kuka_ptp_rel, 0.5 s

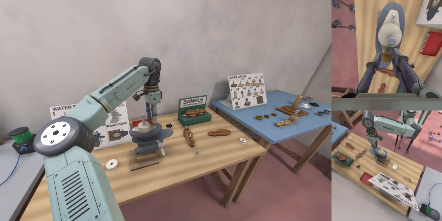R joints -33 108 72 80 -106 -110 24, 760 -86 1043, 0 0 -100, 97 24 0, 30. Torso joints 619. Base. Head -14 29. Camera 244 -22 1375, 85 -21 -49, -24 -97 0

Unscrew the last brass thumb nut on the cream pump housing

PTP_REL {A1 -0.21, A2 1.16, A3 1.15, A4 -0.25, A5 -1.25, A6 0.90, A7 60.25}
SET_torso({t1 -1.2})
